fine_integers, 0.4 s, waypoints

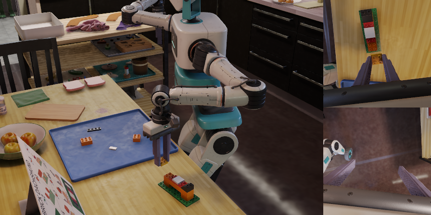R 170 -603 977, 0 0 -100, 0 -100 0, 128. L 249 503 867, 1 0 -100, 82 57 1, 30. Base. Camera 337 1656 1682, -7 -88 -46, -100 9 -2
16993,-60283,97667,-31411,7,1,12800,24871,50272,86698,14500,27819,63,3050,0,0,0

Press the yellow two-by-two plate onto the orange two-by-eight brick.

17027,-60293,97727,-31414,2,6,12800,22527,51789,83593,14684,27751,4,39,3,4,0
